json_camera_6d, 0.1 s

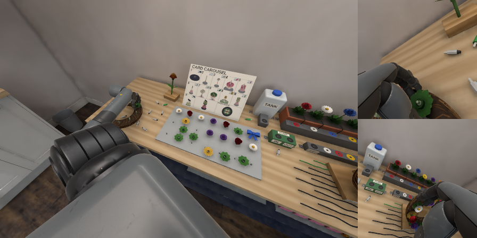R 552 121 198, 0 64 76, 71 -54 46, 96, tips 17 -13 122, 29 106 123, 6 107 125, -18 107 121. L -310 -106 878, 0 64 76, -14 76 -64, 51, tips 17 -12 123, 27 -80 125, 6 -79 125, -13 -41 62. Base. Head 45 50. Camera 649, 0 -64 -77
{"right": {"position": [0.552, 0.121, 0.198], "rotation": [-0.707, -0.541, 0.455, 0.707, -0.541, 0.456], "gripper": 0.096, "thumb": [0.017, -0.013, 0.122], "index": [0.029, 0.106, 0.123], "middle": [0.006, 0.107, 0.125], "ring": [-0.018, 0.107, 0.121]}, "left": {"position": [-0.310, -0.106, 0.878], "rotation": [0.991, 0.104, -0.087, -0.136, 0.757, -0.639], "gripper": 0.051, "thumb": [0.017, -0.012, 0.123], "index": [0.027, -0.080, 0.125], "middle": [0.006, -0.079, 0.125], "ring": [-0.013, -0.041, 0.062]}, "base": [0.000, 0.000, 0.000], "head": [0.785, 0.871]}

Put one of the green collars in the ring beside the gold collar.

{"right": {"position": [0.552, 0.121, 0.198], "rotation": [-0.707, -0.541, 0.455, 0.707, -0.541, 0.456], "gripper": 0.096, "thumb": [0.017, -0.013, 0.122], "index": [0.029, 0.106, 0.124], "middle": [0.006, 0.107, 0.125], "ring": [-0.018, 0.107, 0.121]}, "left": {"position": [-0.310, -0.106, 0.878], "rotation": [0.991, 0.104, -0.088, -0.136, 0.758, -0.638], "gripper": 0.053, "thumb": [0.017, -0.011, 0.123], "index": [0.027, -0.081, 0.125], "middle": [0.006, -0.080, 0.125], "ring": [-0.013, -0.041, 0.062]}, "base": [0.000, 0.000, 0.000], "head": [0.784, 0.871]}
